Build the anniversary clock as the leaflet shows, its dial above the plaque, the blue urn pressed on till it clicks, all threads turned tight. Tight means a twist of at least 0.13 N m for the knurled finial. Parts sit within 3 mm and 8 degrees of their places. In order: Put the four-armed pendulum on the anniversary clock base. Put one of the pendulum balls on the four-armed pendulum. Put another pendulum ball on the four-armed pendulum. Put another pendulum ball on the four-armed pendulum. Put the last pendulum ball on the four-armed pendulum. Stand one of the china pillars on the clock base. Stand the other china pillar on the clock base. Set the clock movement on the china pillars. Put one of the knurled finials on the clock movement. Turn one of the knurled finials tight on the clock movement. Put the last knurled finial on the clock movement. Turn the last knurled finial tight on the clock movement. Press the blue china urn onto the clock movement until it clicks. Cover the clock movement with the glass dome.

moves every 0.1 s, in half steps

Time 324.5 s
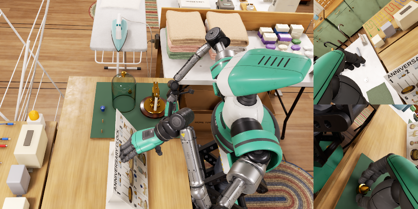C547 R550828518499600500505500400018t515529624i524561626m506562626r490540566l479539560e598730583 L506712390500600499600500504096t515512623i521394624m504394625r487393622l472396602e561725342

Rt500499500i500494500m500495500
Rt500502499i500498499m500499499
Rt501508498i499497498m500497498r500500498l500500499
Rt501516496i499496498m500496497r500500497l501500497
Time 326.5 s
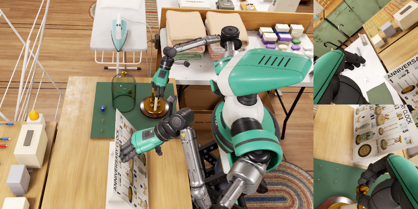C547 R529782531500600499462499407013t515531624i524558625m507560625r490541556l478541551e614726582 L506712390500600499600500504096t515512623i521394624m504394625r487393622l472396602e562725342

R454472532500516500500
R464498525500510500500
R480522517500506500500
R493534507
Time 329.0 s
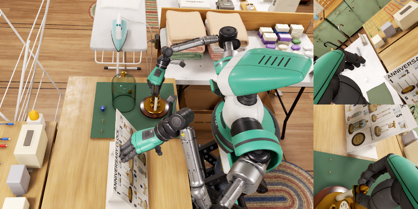C547 R524788537500600500455500411013t516531624i524559626m507560625r490543556l478542551e612727583 L506712390500600499600500504096t515512623i521394624m504394625r487393622l472396602e562724342

Rt502516495
hold
hold
R501506504500536500500
R501506504500572500500
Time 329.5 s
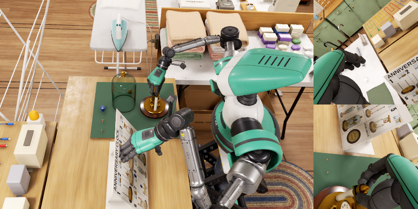C547 R524788537500600500440500420013t516531624i524559626m506559625r490543556l478542551e614727582 L506712390500600499600500504096t515512623i521394624m504394625r487393622l472396602e562724342

R501504504500584500500
R502506506500584500500e536488489
R502506506500582500500
R502506506500580500500
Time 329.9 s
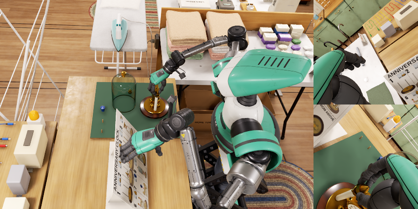C547 R524788537500600500408500462013t516532624i524559626m506559625r490543556l478542551e622724580 L506712390500600499600500504096t515512623i521394624m504394625r487393622l472396602e561725342

R502504506498558501500
R502504506498526501500
hold
hold
Rt501510497i499494498m500495498
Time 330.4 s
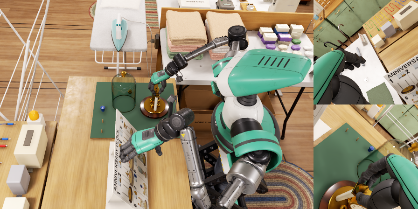C547 R524788537500600499401499487015t516530624i524560626m506560626r490543556l478542551e623723580 L506712390500600499600500504096t515512623i521394624m504394625r487393622l472396602e561725342

Rt500503500i500499500m500499500
Rt500499500i500501500m500501500
Rt500499500i500501500m500502500
Rt500498500i499502500m500502500
Rt500498500i499502500m500503500
Rt499495500i500508499m500507500r500499502l500499501
Ri500508499r500497503l501498505
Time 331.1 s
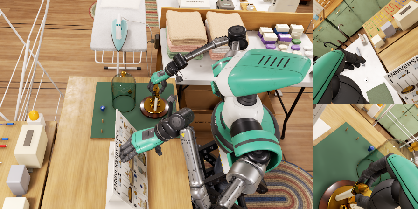C547 R524788537500600499401500487021t516528624i524564626m506564625r490543556l478542551e623723580 L506712390500600499600500504096t515512623i521394624m504394625r487393622l472396602e561725342

Rt499498500i500506499r500498506l500499503
Ri500501500r500499504l501498506
Rr500500503
Rr500500502
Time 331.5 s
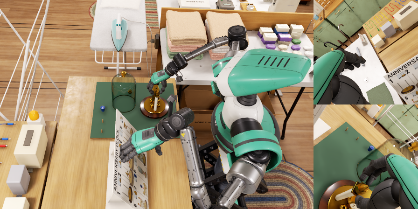C547 R524788537500600499401500487028t515525624i524569625m506568625r490540562l478539557e623723580 L506712390500600499600500504096t515512623i521394624m504394625r487393622l472396602e561725342

Rr500500502l500500502
R504500499r500500502
R507498500500490500500r500500502
R506500501502460499500r500500502
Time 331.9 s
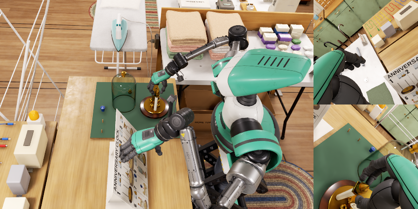C547 R525788537500600500402500480028t515526624i524568625m506568625r490540564l478539559e623723580 L506712390500600499600500504096t515512623i521394624m504394625r487393622l472396602e561725342

R502502503500434500500r500500502
R500502503498422501500
R500502503498416501500
R498500501498414501500
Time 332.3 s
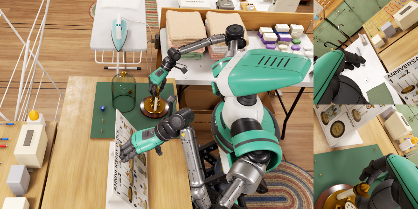C547 R525788537500600500429500429028t515526624i524568625m506568625r490540566l478539559e620723581 L506712390500600499600500504096t515512623i521394624m504394625r487393622l472396602e561725342

R500502500500404500500
R501502502501394502500
R501502502498388501500
R500502500500388500500
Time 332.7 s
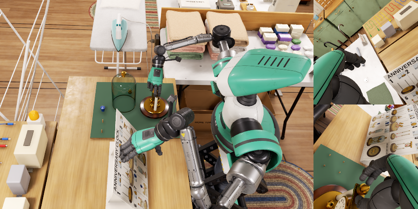C547 R525787537499600500500500400028t515526624i524568625m506568625r490540566l478539559e603726583 L506712390500600499600500504096t515512623i521394624m504394625r487393622l472396602e561725342

R500502500500388500500
R503502500500388500500
R503502500502388499500e408504481
R501504502503388500500
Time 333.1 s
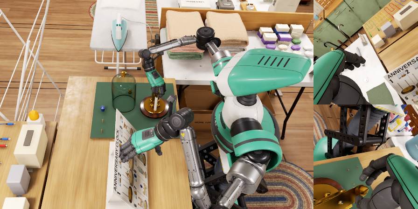C547 R525787537499600499574500433028t515526624i524568625m506568625r490540566l478539559e583729581 L506711390500600499600500504096t515512623i521394624m504394625r487393622l472396602e561725342

R501502504503388500500
R504504502503388500500t500501500i500499500m500498500e438500475
R502504503503386500500t500505500i500495500m500495500
R502504503503390500500m500495500e463488482
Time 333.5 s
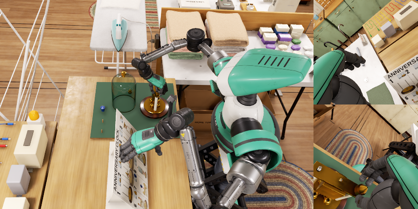C547 R525787537500600499599500511023t515528624i524566625m506565626r490540566l478539559e570729576 L506712390500600499600500504096t515512623i521394624m504394625r487393622l472396602e561725342

R501504502503426500500t500504500i500495500m500495500
R501502502503470500500t500499500i500495500m500495500
Ri500495500m500495500
R502502503500502500500i500495500m500494500
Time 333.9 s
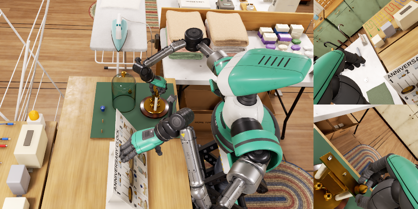C547 R525787537500600500594500533018t515528625i524561626m506559626r490540566l478539559e567727574 L506712390500600499600500504096t515512623i521394624m504394625r487393622l472396602e561725342

R502502503500536500500i499500500m500494500
R501502502501578502500t500502499i499498499m500499499e520496511
R500504503501602502500t500507499i499496499m500498498r500500499
R501502504498608501500t501512497i499494498m500496497r500500497l501500497
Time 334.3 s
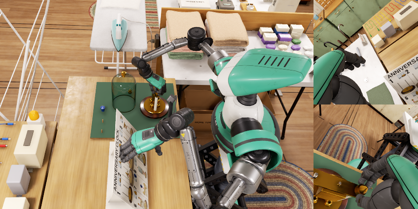C547 R525787537500600501599500486016t515528624i524560625m506558626r490540566l478539559e571727576 L506712390500600499600500504096t515512623i521394624m504394625r487393622l472396602e561725342

R502502503498608501500t501513497i499493498m500494497
R502502503498608501500t502512497r500500497
R503502505498608501500t503512497m499493497r500500497l501501498
R503502505498606501500l501501498
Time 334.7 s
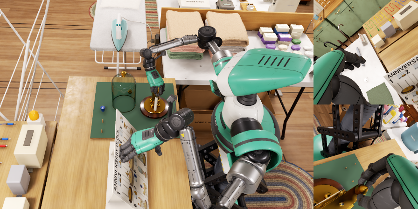C547 R524787537500600500550500413014t513530624i524559625m506558625r490540562l479540556e585728581 L506712390500600499600500504096t515512623i521394624m504394625r487393622l472396602e562725342

R503502505500606500500t504512497r500500497l500501498
R503502505500608500500e600498510
R505502507498608501500i499493498r500501497l500500498
R506502505498608501500e603502496
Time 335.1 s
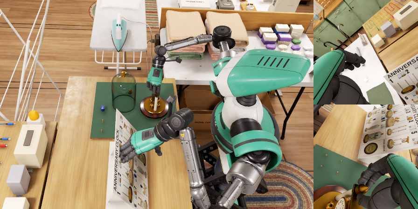C547 R524787537501600500473500404013t514531624i524560626m506558625r490541559l479540553e605727583 L506712390500600499600500504096t515512623i521394624m504394625r487393622l472396602e561725342

R506502505498604501500t504511497r500501498l500501498e595502489
R508502504500600503500
R508502504501594502500i498492497r499501498
R507502503500588500500e542482490
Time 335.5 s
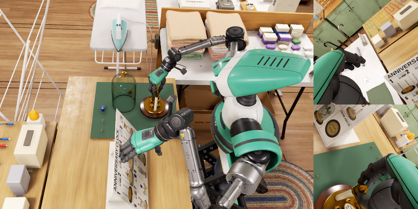C547 R524787537500600500415500447013t514531624i524560626m506559626r490542557l478541552e621725581 L506712390500600499600500504096t515512623i521394624m504394625r487393622l472396602e561725342

R507502503500578500500t503507499i498493498m500494498r500501499l500500499
R506502501501548502500t501503499i500498499m500498499r500500501l500500499
R506502501501518502500t499500500i501500500m500501500r501499501l500500501
R506502501t500499500i500501500m500501500l500500501
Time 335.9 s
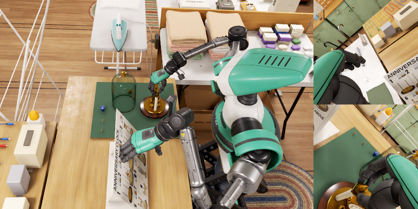C547 R524787537500600499403499474016t514531624i525562626m506560626r490541557l478541552e624724580 L506712390500600499600500504096t515512623i521394624m504394625r487393622l472396602e562724342

Rt500498500i500501500m500501500
Rt500497500i500502500m500502500
Rt500494500i500506499m500507499r500500501l501499501
Rt501496500i499507499m500508499r499500503l501498503
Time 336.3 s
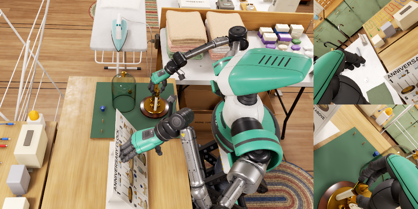C547 R525787537500600500403500474024t514526624i525566626m506565626r491541558l478541553e624724580 L506712390500600499600500504096t515512623i521394624m504394625r487393622l472396602e562724342

Rt501498500i499504499r499499503l500499502
Ri499501500m501502500r499501505l501498503
Rr500500505l500499505
Rm500499500r500500504
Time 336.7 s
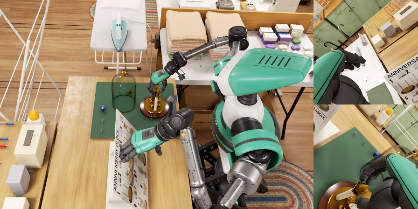C547 R525787537500600500404500474028t515526624i524568625m506569625r490541564l479539557e624724580 L506712390500600499600500504096t515512623i521394624m504394625r487393622l472396602e562724342

Ri500499500m500499500r500499503
hold
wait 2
R501502502500494500500
R501502502500466500500
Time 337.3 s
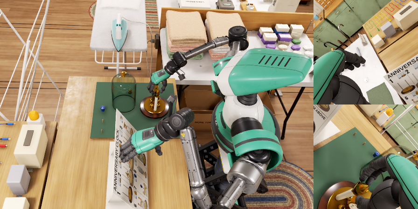C547 R525787537500600500404500473027t515526624i524568625m506568625r490540566l478539559e624724580 L506712390500600499600500504096t515512623i521394624m504394625r487393622l472396602e562724342

R501502502500438500500
R502504503500422500500
R501502504500412500500
R498502501498404501500
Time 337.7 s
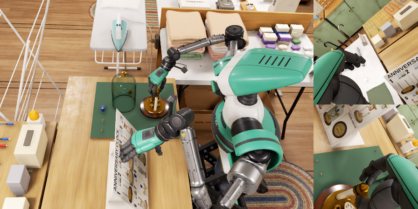C547 R525787537500600500432500426027t515526624i524568625m506568625r490540566l478539559e618724582 L506712390500600499600500504096t515512623i521394624m504394625r487393622l472396602e562724342

R500502500498396501500
R502502499500390500500
R500502500500388500500
R501502502500388500500
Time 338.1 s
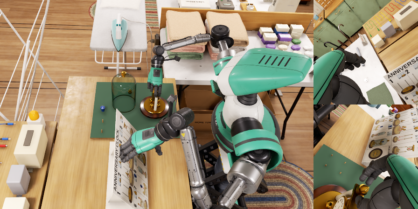C547 R525787537499600500496500400027t515526624i524568625m506568625r490540566l478539559e599726583 L506712390500600499600500504096t515512623i521394624m504394625r487393622l472396602e562724342

R503502500500388500500
R503502500502388499500
R501504502503388500500
R501504502503388500500e424498475
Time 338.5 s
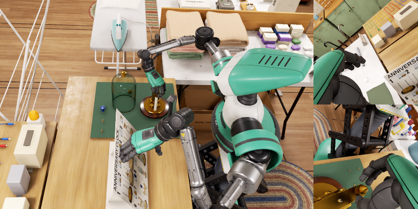C547 R525787537499600499578500437027t515526624i524568625m506568625r490540566l478539559e579728580 L506712390500600499600500504096t515512623i521394624m504394625r487393622l472396602e562724342

R502504503503388500500
R502502503503388500500t500501500i500498500m500497500
R502502503503388500500t500504500i500495500m500495500e463492482
R502502503503392500500m500495500e474478487
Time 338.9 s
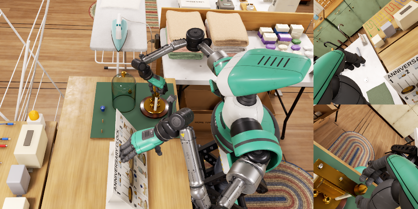C547 R525787537500600499599500516024t515527624i524566625m506566625r490540566l478539559e568727575 L506712390500600499600500504096t515512623i521394624m504394625r487393622l472396602e561725342

R501502502503430500500t500504500i500495500m500495500
R501504502501472502500t500503500i500495500m500495500
R502504503t500503500i500499500m500495500
R502504503500506500500t500498501m500494500
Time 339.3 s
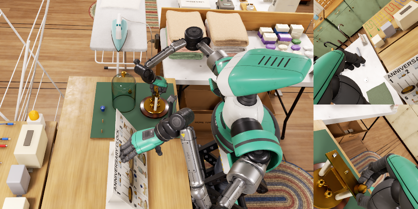C547 R525787537500600499588501547016t515530624i524562626m506560626r490540566l478539559e567725574 L506712390500600499600500504096t515512623i521394624m504394625r487393622l472396602e561725342

R501504502500544500500t500498500i500501500m500494500
R501504502500586500500t500502499i500498499m500499499e512498506
R501502504500606500500t501508498i499495499m500497498r500500499l501501499
R501502504500612500500t501512497i499493498m499495496r500500497l501501497
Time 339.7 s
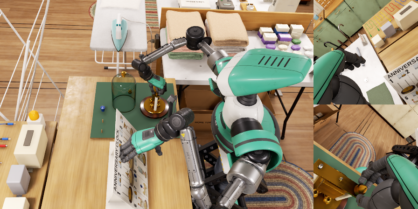C547 R525787537500600500600500506016t514529624i524562625m507558626r490540566l478539559e569725576 L506712390500600499600500504096t515512623i521394624m504394625r487393622l472396602e561725342

R501502504498614501500t503513497m499493497
R503502505498614501500r500500497
R503502505498612501500i499495498m500496498r500500497l501500498
R503502505499612498500i499494498l501501498
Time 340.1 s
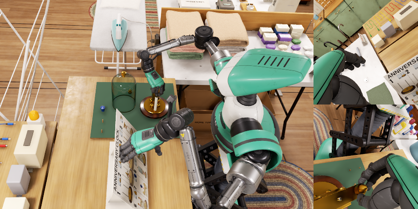C547 R524788537499600500564501423013t513530624i524560625m506556625r490540562l479540556e583727581 L506712390500600499600500504096t515512623i521394624m504394625r487393622l472396602e561725342

R506502505499614498500t504512497r500500497l500500498
R506502505498614501500r500501497l500500498
R508502504498612501500e613510504 Le500502500
R508502504498612501500t505511497r500501498l500501498
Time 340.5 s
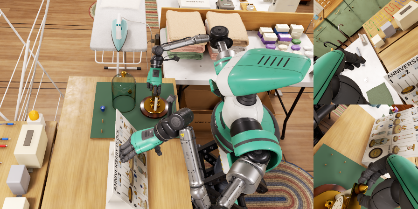C547 R524788537500600500486500401013t512531624i524560625m506558625r490540559l479540553e604728583 L506712390500600499600500504096t515512623i521394624m504394625r487393622l472396602e561725342

R508502501498610501500
R508502501500606500500
R508502501500596500500t506510497i498493498m500494498r500501499l500501499e564492487
R507502500500588500500
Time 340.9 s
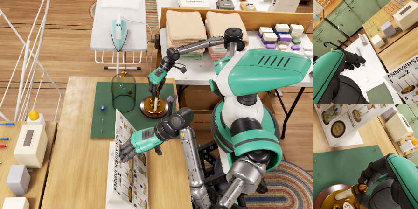C547 R524788538500600501425501433013t513532624i524561625m506558625r490541558l478541552e621727581 L506712390500600499600500504096t515512623i521394624m504394625r487393622l472396602e561725342

R509502499498578501500t504507498i498494498m500495498
R508500497498548501500t500503499i500498499m500499499
R505500497498518501500t499499500i501500500m500501500r500499501l500499501
Rt499498500i501501500m500501500
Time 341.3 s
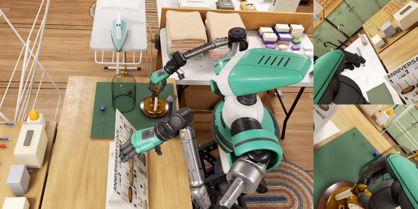C547 R524787538500600500404500473014t513532624i524562625m506559625r490542557l478542551e624726580 L506712390500600499600500504096t515512623i521394624m504394625r487393622l472396602e561725342

Rt500498500i500502500m500502500
Rt500498500i500502500m500503500
Rt500495500i500504499m500507499r500500501l501500501
Rt501497501i499504500m500509500r500499503l501498503
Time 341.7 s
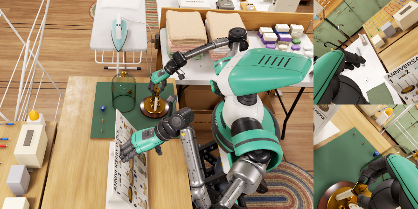C547 R524787537500600499404500474019t513529624i525564625m506562626r490541558l478541552e624726580 L506712390500600499600500504096t515512623i521394624m504394625r487393622l472396602e561725342

R503502500m501508499r500500506
Rt502499500m500503500r500500505l501498503
Rm500499500l500500502
Rr500500502l500500502
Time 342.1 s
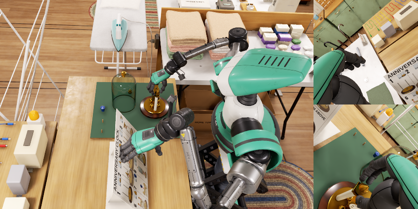C547 R525787537500600499404500473028t514526624i524568625m506570625r491540563l479538556e624726580 L506712390500600499600500504096t515512623i521394624m504394625r487393622l472396602e561725342

Rr500500502l500500502
hold
Rl500500502
R501502502500494500500
R502502503502466499500
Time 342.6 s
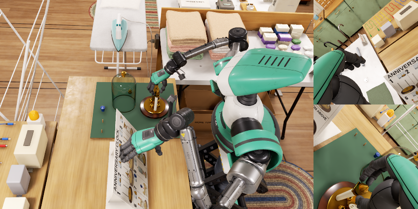C547 R525787537500600500405500468027t515526624i524568625m506568625r491540565l478539559e624726580 L506712390500600499600500504096t515512623i521394624m504394625r487393622l472396602e561725342

R502504503502436499500
R501502502500418500500
R500502503498410501500
R498502501498404501500
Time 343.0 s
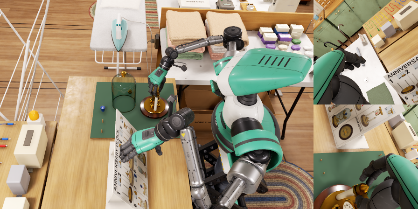C547 R525787537500600500441500419027t515526624i524568625m506568625r491540565l478539559e618726582 L506712390500600499600500504096t515512623i521394624m504394625r487393622l472396602e561725342

R500502500498396501500
R502502499500390500500
R501502502500388500500
R501502502500388500500
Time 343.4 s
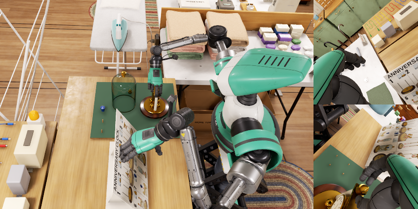C547 R525787537499600500508500400027t515526624i524568625m506568625r491540565l478539559e599727583 L506712390500600499600500504096t515512623i521394624m504394625r487393622l472396602e561725342

R503502500500388500500
R503504500502388499500
R501504502503386500500e412498476
R501504502503386500500
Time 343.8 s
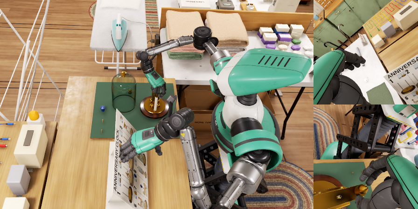C547 R524787537499600499586500448027t515526624i524568625m506568625r491540565l478539559e579728579 L506712390500600499600500504096t515512623i521394624m504394625r487393622l472396602e561725342

R501502502503388500500
R502502503503388500500t500501500i500497500m500498500e449496477
R502502503503388500500t500503500i500495500m500495500
R502502503503396500500i500495500e472484485
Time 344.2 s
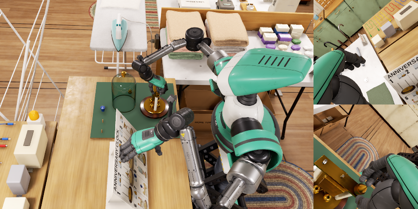C547 R525787537500600499596500528023t515527624i524564626m506565625r491540565l478539559e568727575 L506712390500600499600500504096t515512623i521394624m504394625r487393622l472396602e561725342

R502504503503434500500t500503500i500495500m500495500
Rt500503500i500495500m500495500
R502504503500496500500i500494500m500495500
R501504502500508500500t500499500i500500499m500495500
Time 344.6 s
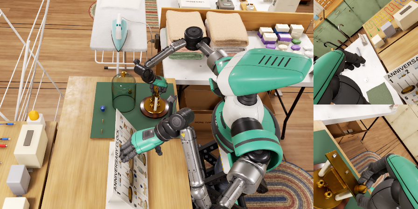C547 R525787537500600500589500546016t515529624i524560626m506559625r491540565l478539559e566725574 L506712390500600499600500504096t515512623i521394624m504394625r487393622l472396602e561725342

R501504502500548500500i500500499m500495500
R501504502500588500500t501504499i499496499m500499499
R500502503500608500500t501509498i499493499m500499498r499500498l501501498e532500517
R501502504498612501500t501513497i499491498m500496497r500500497
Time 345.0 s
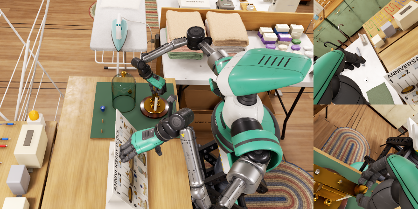C547 R525787537500600500600500493015t514529624i524560626m506558625r490540565l479539559e569726576 L506712390500600499600500504096t515512623i521394624m504394625r487393622l472396602e561725342

R502502503498612501500l501501497
R502502503500610500500t503511498m500495498r500500497
R502502503500610500500r500500497l500500498
R502502503498612501500l500500498
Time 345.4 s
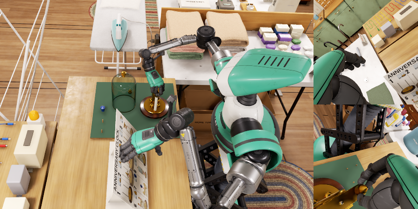C547 R524787537500600500562500421013t513530624i525559626m506558625r490540561l479540556e583727581 L506712390500600499600500504096t515512623i521394624m504394625r487393622l472396602e561725342

R503502505498612501500t504511497r500500497l500500498
R505502504498612501500
R505502504501612502500t505511497i498492497r500501497l500501498e610510503 Le500502500
R505502504501610502500
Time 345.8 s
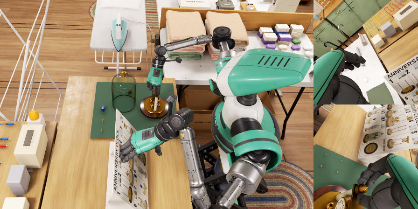C547 R524787537501600500482500402013t513531624i525559626m506558625r490540559l479540554e605728583 L506712390500600499600500504096t515512623i521394624m504394625r487393622l472396602e561725342

R507502503498606501500
R507502503498602501500r499501498l500501498
R507502503501594502500e561492486
R508502501503588500500
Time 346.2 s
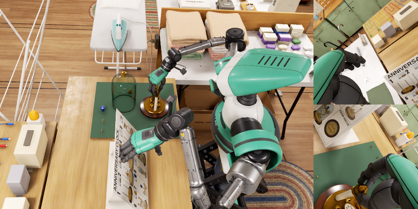C547 R524787537500600499419500441013t514531624i525560626m506558625r490542556l478541551e621727581 L506712390500600499600500504096t515512623i521394624m504394625r487393622l472396602e561725342

R507502500501576502500t504507498i498493498m500496499r500501500
R506502501501544502500t501502500i499498500m500499500r500500501
Rt500499500i500501500m500501500l500500501
Rt500498500
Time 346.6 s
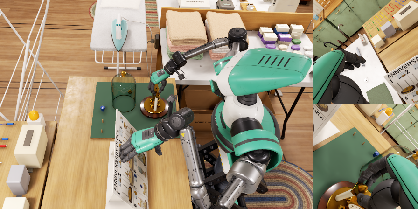C547 R524787537500600499403500474016t514530624i525562626m506560626r490542557l478542551e624726580 L506712390500600499600500504096t515512623i521394624m504394625r487393622l472396602e561725342

R504502499t500498500i500501499m500501499
R504502499500500500500t500497500i500502500m500502500
Rt500495500i500507499m500507499r500499501l500499501
Rt501497500i499506500m500508500r500498503l501498503
